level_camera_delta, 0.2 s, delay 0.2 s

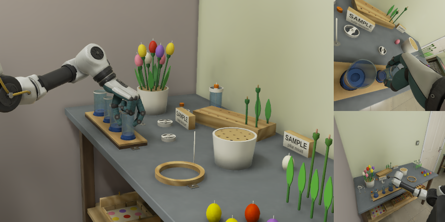R -113 455 1407, 2 100 -10, 99 -3 -10, 30, tips 13 24 123, 24 68 125, 6 69 124, -10 43 56, -22 42 51. Base. Camera 523, 0 29 96, 100 -1 0

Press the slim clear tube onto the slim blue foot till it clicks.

R497507497499500503485t506538486i497482495m500482494r500500500l501499500 B500500500
